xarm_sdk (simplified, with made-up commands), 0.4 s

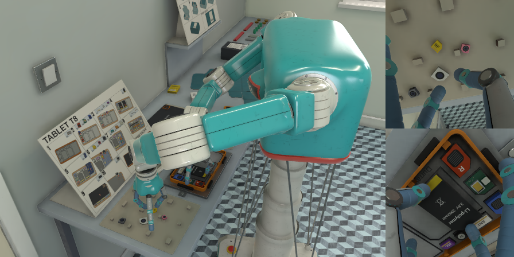R 324 68 42, -1 0 -100, 96 -28 -1, 64, tips 0 -39 123, 76 0 122, 0 39 123, -75 0 122. L 433 280 67, -1 -1 -100, -96 -27 1, 19, tips 0 16 123, 90 0 114, 0 -16 123, -96 0 109. Base. Camera 195 958 837, 13 -81 -57, -99 -15 -1
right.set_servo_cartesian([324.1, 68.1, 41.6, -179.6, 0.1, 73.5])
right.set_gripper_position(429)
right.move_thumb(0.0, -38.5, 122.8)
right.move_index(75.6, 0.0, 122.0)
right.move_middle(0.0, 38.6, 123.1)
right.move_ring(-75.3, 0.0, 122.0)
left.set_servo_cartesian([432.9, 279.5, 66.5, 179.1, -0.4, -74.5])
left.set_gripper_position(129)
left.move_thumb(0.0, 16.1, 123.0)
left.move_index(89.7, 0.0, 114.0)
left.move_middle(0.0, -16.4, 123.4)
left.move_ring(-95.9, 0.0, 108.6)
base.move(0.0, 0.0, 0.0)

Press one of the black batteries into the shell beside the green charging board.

right.set_servo_cartesian([325.4, 70.9, 35.8, -179.6, 0.1, 73.7])
right.set_gripper_position(330)
right.move_thumb(0.0, -29.0, 120.8)
right.move_index(75.5, 0.0, 122.1)
right.move_middle(0.0, 25.7, 120.3)
right.move_ring(-75.5, 0.0, 121.2)
left.set_gripper_position(130)
left.move_thumb(0.0, 16.0, 123.0)
left.move_index(93.3, 0.0, 110.8)
left.move_middle(0.0, -17.0, 122.8)
left.move_ring(-96.2, 0.0, 108.3)
